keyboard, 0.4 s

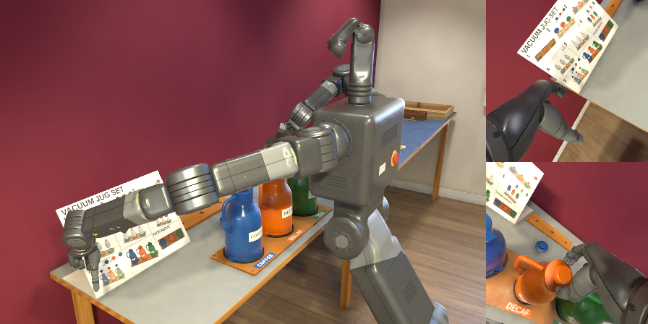R 111 523 1486, 2 100 0, -80 1 60, 53, tips 14 12 124, 24 80 126, 6 81 125, -10 41 63, -22 39 57. L -417 647 956, 0 100 0, 41 0 -91, 92, tips 15 6 125, 23 -101 125, 6 -100 125, -10 -41 66, -21 -39 59. Base. Camera 811, -1 33 94, 100 2 0

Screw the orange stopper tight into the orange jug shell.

R> d1 s1 q37 l1 x1 ring 0 0 1 little 0 0 1
